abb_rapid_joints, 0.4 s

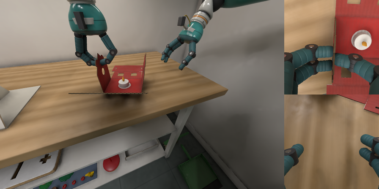R joints 34 85 -21 94 117 -70 13, 445 -365 59, 4 56 -83, 100 -10 -2, 88, tips 0 -53 146, 12 52 147, -12 52 147. L joints 104 18 -71 70 -98 90 -49, 506 -88 80, -1 0 -100, -53 -85 1, 0, tips 0 10 129, 12 -4 130, -12 -4 130. Torso joints 419. Base. Head -32 39. Camera 174 -45 202, 66 -41 -63, -53 -85 0
T_ROB_R: MoveAbsJ [33.5,84.5,-21.0,94.3,116.9,-70.4,13.2], vmax, fine, tool0;
T_ROB_R: g_MoveTo 87.8;
T_ROB_R: Set_thumb [0.0,-53.1,145.8];
T_ROB_R: Set_index [11.5,51.8,146.6];
T_ROB_R: Set_middle [-11.5,51.9,146.6];
T_ROB_L: MoveAbsJ [103.8,18.0,-70.6,69.6,-98.5,90.1,-49.3], vmax, fine, tool0;
T_ROB_L: g_MoveTo 0.0;
T_ROB_L: Set_thumb [0.0,9.8,129.5];
T_ROB_L: Set_index [11.5,-4.0,130.3];
T_ROB_L: Set_middle [-11.5,-3.7,130.5];
Set_torso [419.3];
Set_base [0.0,0.0,0.0];
Set_head [-31.7,38.9];

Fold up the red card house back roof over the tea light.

T_ROB_R: MoveAbsJ [36.2,82.5,-22.5,91.9,115.2,-72.5,11.4], vmax, fine, tool0;
T_ROB_R: g_MoveTo 88.3;
T_ROB_R: Set_index [11.5,51.4,146.6];
T_ROB_R: Set_middle [-11.5,51.8,147.2];
T_ROB_L: MoveAbsJ [105.8,13.9,-71.6,60.6,-97.8,88.4,-73.2], vmax, fine, tool0;
T_ROB_L: Set_thumb [0.0,-4.2,119.6];
T_ROB_L: Set_index [11.5,8.1,122.3];
T_ROB_L: Set_middle [-11.5,8.6,122.2];
Set_base [0.0,0.1,0.0];
